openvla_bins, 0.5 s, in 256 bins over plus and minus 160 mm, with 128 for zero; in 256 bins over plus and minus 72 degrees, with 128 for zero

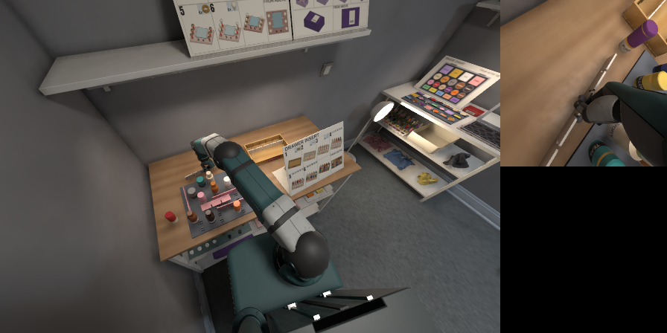R -290 35 1020, -54 69 48, 72 9 68, 0, tips 39 71 100, 20 42 117, 6 40 64. Base. Head -14 53. Camera 857, 0 -60 -80

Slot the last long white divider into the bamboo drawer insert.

128 116 112 128 128 128 0 128 128 128 128 128 128 128 128 128 128 128 128 128 128
